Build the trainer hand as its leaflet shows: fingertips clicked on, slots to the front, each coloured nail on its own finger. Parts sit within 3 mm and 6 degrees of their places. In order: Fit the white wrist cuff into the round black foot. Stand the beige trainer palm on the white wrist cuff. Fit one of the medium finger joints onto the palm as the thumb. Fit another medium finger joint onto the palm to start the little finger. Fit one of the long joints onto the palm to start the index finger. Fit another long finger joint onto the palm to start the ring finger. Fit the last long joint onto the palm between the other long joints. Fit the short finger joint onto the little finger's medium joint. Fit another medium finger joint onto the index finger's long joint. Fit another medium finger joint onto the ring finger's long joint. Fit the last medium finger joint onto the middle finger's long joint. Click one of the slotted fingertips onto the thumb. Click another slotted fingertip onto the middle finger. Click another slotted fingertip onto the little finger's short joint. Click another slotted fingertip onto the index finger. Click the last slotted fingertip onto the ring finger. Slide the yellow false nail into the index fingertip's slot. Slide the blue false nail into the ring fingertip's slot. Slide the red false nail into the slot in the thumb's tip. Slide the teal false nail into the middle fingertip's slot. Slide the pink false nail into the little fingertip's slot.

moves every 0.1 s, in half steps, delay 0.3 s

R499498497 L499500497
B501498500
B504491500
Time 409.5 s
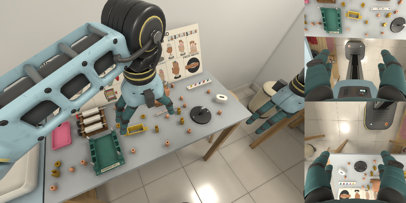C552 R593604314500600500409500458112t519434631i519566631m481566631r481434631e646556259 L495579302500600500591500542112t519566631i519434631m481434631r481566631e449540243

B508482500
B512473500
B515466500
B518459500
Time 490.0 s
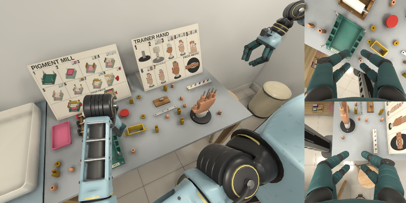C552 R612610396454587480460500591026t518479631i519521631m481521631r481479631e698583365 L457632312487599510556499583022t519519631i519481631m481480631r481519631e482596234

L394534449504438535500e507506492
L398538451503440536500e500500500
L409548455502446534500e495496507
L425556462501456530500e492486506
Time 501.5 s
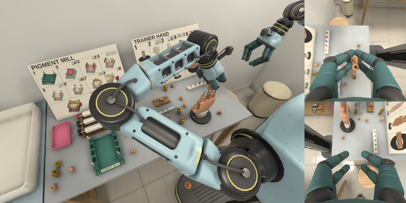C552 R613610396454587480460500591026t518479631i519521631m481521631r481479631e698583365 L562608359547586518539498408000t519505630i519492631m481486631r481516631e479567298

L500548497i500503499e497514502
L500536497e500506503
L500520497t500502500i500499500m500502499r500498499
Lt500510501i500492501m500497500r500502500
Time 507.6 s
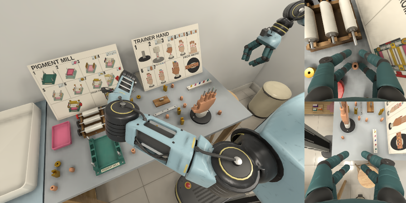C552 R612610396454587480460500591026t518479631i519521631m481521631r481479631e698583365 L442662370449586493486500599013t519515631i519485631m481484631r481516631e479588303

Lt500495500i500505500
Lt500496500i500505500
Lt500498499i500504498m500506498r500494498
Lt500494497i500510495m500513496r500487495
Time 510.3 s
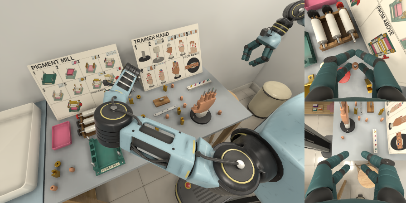C552 R612610396454587480460500591026t518479631i519521631m481521631r481479631e698583365 L449649370448586501502500600000t519506630i519493630m481486631r481515631e475581295

L608454489499570498500e493480455
L608456489499570498500
L610456488499570498500
L608456489499570498500
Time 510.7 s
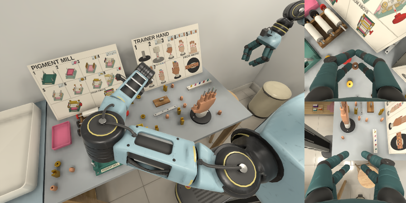C552 R612610396454587480460500591026t518479631i519521631m481521631r481479631e698583365 L466641369452585520538500593000t519506630i519493630m481486631r481515631e473578286

L608454489500570500500
L608456489498570501500
L607454490500570500500
L607456490499572498500
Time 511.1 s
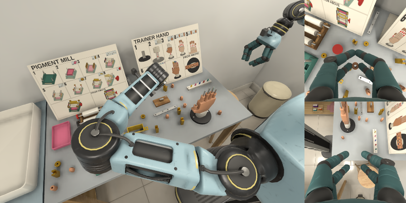C552 R612610396454587480460500591026t518479631i519521631m481521631r481479631e698583365 L484633368463585536570500571000t519506630i519493630m481486631r481515631e472575279

L607454490499572498500
L608454492499570498500e504480505
L608454492499570498500e506476511
L608456492499570498500
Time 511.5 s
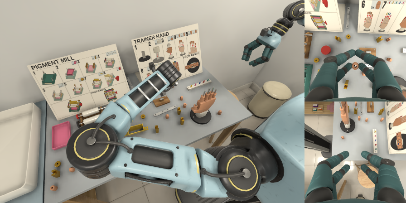C552 R612610396454587480460500591026t518479631i519521631m481521631r481479631e698583365 L501626367479585547592501539000t519506630i519493630m481486631r481515631e472574276

L608454492499572498500
L608454492499572498500
L606454493500572500500
L608454494502572499500
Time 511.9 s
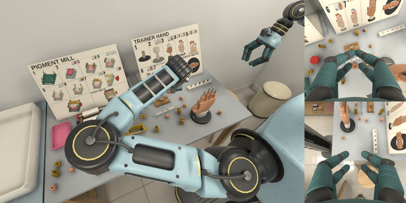C552 R612610396454587480460500591026t518479631i519521631m481521631r481479631e698583365 L519619366498586551600501502000t519506630i519493630m481486631r481515631e472571277

L608454494500572497500
L609456493499570498500e520478558
L609460493499570498500e525478564
L609468493500570497500e531480569
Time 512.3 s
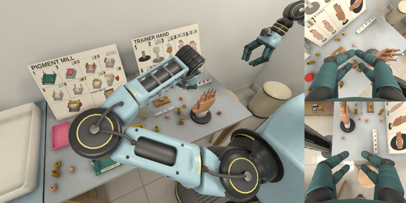C552 R612610396454587480460500591026t518479631i519521631m481521631r481479631e698583365 L536612365517586548593502463000t519506630i519493630m481486631r481515631e474567283

L609478493500572497500e534492575
L605490494500568497500
L589514494500558497500
L568536495500546497500
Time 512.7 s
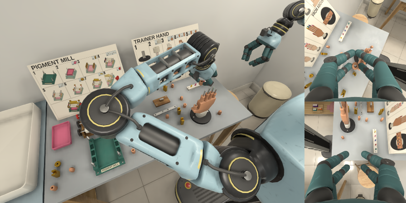C552 R612610396454587480460500591026t518479631i519521631m481521631r481479631e698583365 L552606364532586539575502434000t519506630i519493630m481486631r481515631e478564293

L542548495
L520544497502514499500
L508530497
hold
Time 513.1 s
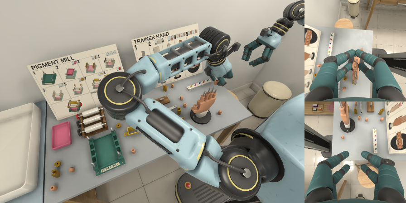C552 R613610396454587480460500591026t518479631i519521631m481521631r481479631e698583365 L569607363545586523545501411000t519506630i519493630m481486631r481515631e483565305

hold
hold
hold
L498504497499500498500
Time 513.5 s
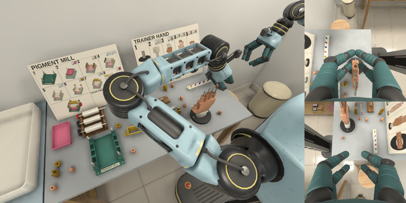C552 R612610396454587480460500591026t518479631i519521631m481521631r481479631e698583365 L572612363546586521540501408000t519506630i519493630m481486631r481515631e484567307

L495510497
L495514497
L496514498
hold
hold
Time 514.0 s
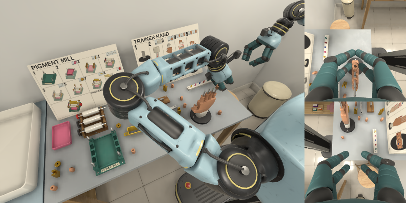C552 R613610396454587480460500591026t518479631i519521631m481521631r481479631e698583365 L572613363547586521540501408000t519506630i519493630m481486631r481515631e484568307

hold
L499500496
hold
hold
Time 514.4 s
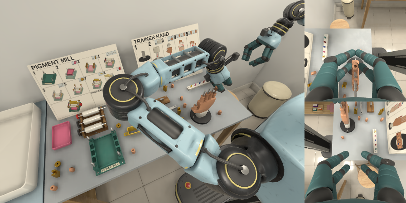C552 R613610396454587480460500591026t518479631i519521631m481521631r481479631e698583365 L571615363547586521540500408000t519506630i519493630m481486631r481515631e483569307

L499512498
L499522498
L500528497
L500526497
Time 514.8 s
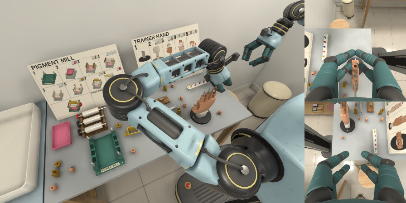C552 R613610396454587480460500591026t518479631i519521631m481521631r481479631e698583365 L571615363547586521540500408000t519506630i519493630m481486631r481515631e483569307

L500518497t500502500i500499500m500503499r500497499
Lt500509500i500491500m500498499r500502499
Lt500513501i500487501m500494500r500505500
Lt500512501i500488501m500494500r500506500
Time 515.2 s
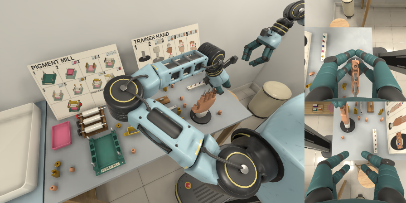C552 R613610396454587480460500591026t518479631i519521631m481521631r481479631e698583365 L571619363547586521540500408000t519506630i519493630m481486631r481515631e483571307

Lm500495500
Lr500502500
Lm500499500
L498496497
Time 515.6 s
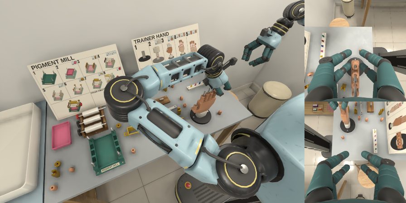C552 R613610396454587480460500591026t518479631i519521631m481521631r481479631e698583365 L571620363547586521540500408019t519518631i519483631m481481631r481519631e483571307

L498482497
L498462497
L491432502e504470492
L478414507
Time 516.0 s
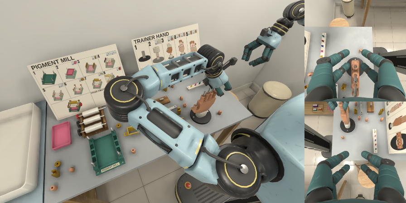C552 R613610396454587480460500591026t518479631i519521631m481521631r481479631e698583365 L571620363547586521540500408026t519521631i519479631m481479631r481521631e483571307

L446424519
L418456529
L403506535
L405552534
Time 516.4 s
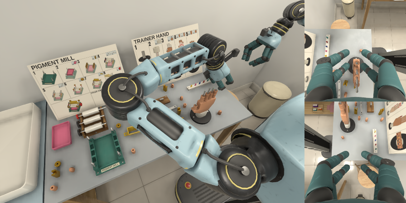C552 R613610396454587480460500591026t518479631i519521631m481521631r481479631e698583365 L569610364547586521540501408026t519521631i519479631m481479631r481521631e483567306

L415586531
L429606526
L445620518e486546485
L460626511
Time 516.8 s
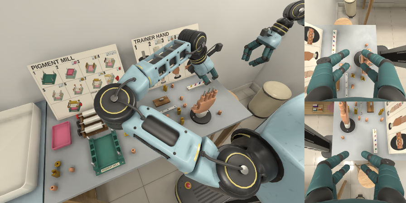C552 R612610396454587480460500591026t518479631i519521631m481521631r481479631e698583365 L555611370547586520539500408026t519521631i519479631m481479631r481521631e480571301

L474626505
L481620502
L490610500
L495596497500500500500
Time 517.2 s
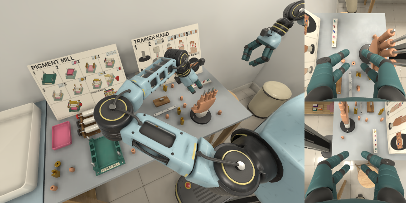C552 R612610396454587480460500591026t518479631i519521631m481521631r481479631e698584365 L546630373547586520539500408026t519521631i519479631m481479631r481521631e477579299

L498574497
L498552497
L500530497
hold
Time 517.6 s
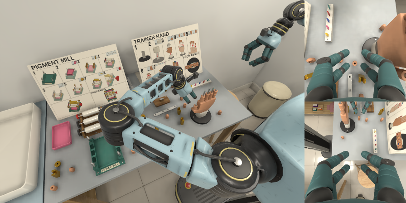C552 R612610396454587480460500591026t518479631i519521631m481521631r481479631e698584365 L544648374547586520539500408026t519521631i519479631m481479631r481521631e477586299

L500504497
hold
hold
L500510500
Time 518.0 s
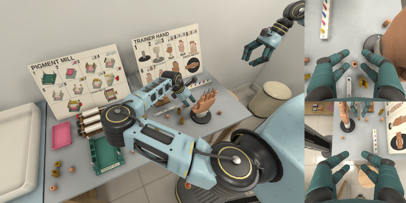C552 R612610396454587480460500591026t518479631i519521631m481521631r481479631e698584365 L544653374547586520539500408026t519521631i519479631m481479631r481521631e477589300

L501520502
L501530502500498500500
L500534500
L500530500
L499526498
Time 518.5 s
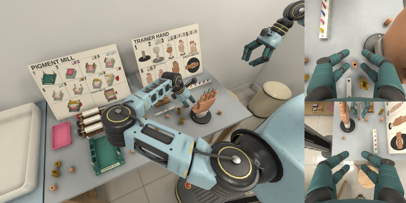C552 R612610396454587480460500591026t518479631i519521631m481521631r481479631e698584365 L544655374547586520539500408026t519521631i519479631m481479631r481521631e478590300

hold
hold
L500502497
Lt500494500i500506500m500505500r500495500
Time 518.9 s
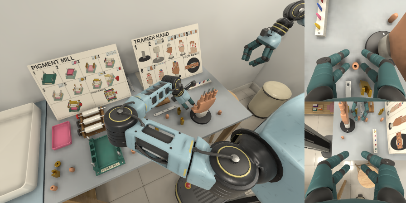C552 R612610396454587480460500591026t518479631i519521631m481521631r481479631e698584365 L544660374547586520540499408026t519521631i519479631m481479631r481521631e478592301

hold
Lt500494500i500506500m500505500r500495500
Lt500494500i500506500m500505500r500495500
Lt500494500i500506500m500505500r500495500
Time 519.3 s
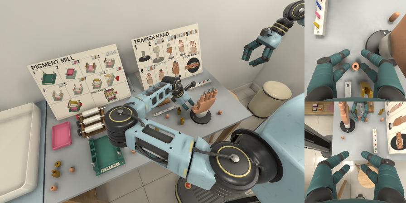C552 R612610396454587480460500591026t518479631i519521631m481521631r481479631e698584365 L544661374547586520540500408020t519518632i519482631m481481631r481519631e478593301

Lt500494500i500506500m500501500r500499500
Lt500494500i500506500
Lt500494499i500506499m500500499
Lt500498498i500504498m500506498r500494498
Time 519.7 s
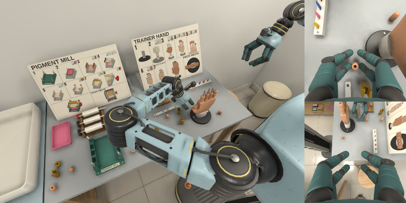C552 R612610396454587480460500591026t518479631i519521631m481521631r481479631e698584365 L544661374547586520540500408006t519511632i519489631m481484632r481515632e478593301

Lt500495496i500509495m500513495r500487495
Lt500499499i500503498m500507498r500493498
hold
hold
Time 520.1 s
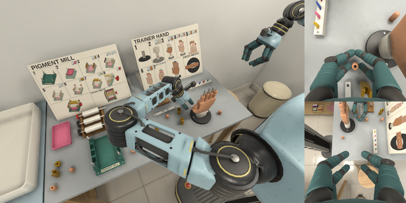C552 R612610396454587480460500591026t518479631i519521631m481521631r481479631e698584365 L544661374547586520540500408000t519507631i519493631m481485631r481515631e478593301

L499482498t500498499
L499466498e498478501
Re498494501 L499456498e497474500
L500458497e496482495
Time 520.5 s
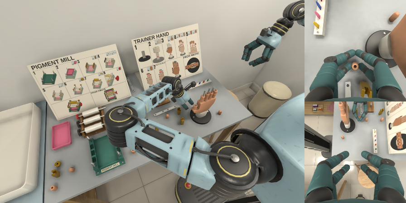C552 R612610396454587480460500591026t518479631i519521631m481521631r481479631e698584365 L544661374547586520540500408000t519507631i519493630m481485631r481515631e478593301

L500470497e499488498
hold
hold
hold
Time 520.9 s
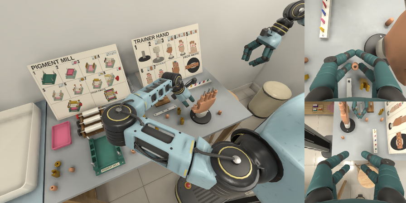C552 R612610396454587480460500591026t518479631i519521631m481521631r481479631e698583365 L544654374547586521540500408000t519507630i519493630m481485631r481515631e478589301

hold
L500480497
L502458496
L505426493
L509398488
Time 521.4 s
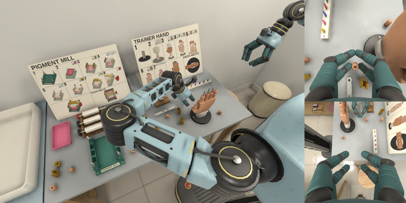C552 R612610396454587480460500591026t518479631i519521631m481521631r481479631e698583365 L544653374547586520540500408000t519507630i519493630m481485631r481515631e478589300

L510378484
L513368477
L518366471e498444484
L524366463
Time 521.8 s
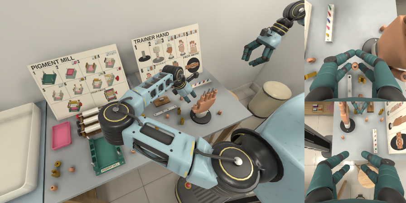C552 R612610396454587480460500591026t518479631i519521631m481521631r481479631e698583365 L545644374547586521540500409000t519507630i519493630m481485631r481515631e477585299

L531370453
L536378446499502498500
L542402437
L543432435
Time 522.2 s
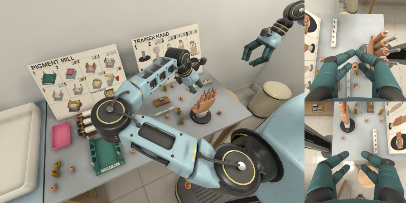C552 R612610396454587480460500591026t518479631i519521631m481521631r481479631e698583365 L547622370547586521540500409000t519507630i519493630m481485631r481515631e476577296

L535470447
L523498464
L512510480
hold
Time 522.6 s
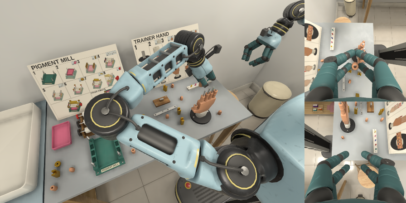C552 R613610396454587480460500591026t518479631i519521631m481521631r481479631e698583365 L554606361547586521540500408000t519507630i519493630m481485631r481515631e477570294

hold
hold
hold
L498504497499500498500
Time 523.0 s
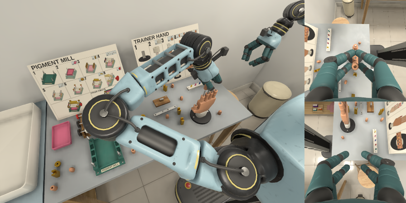C552 R612610396454587480460500591026t518479631i519521631m481521631r481479631e698583365 L557606357548586520540500408000t519507630i519493630m481485631r481515631e476570293

L496510495
L498516497
L498516497
hold
hold
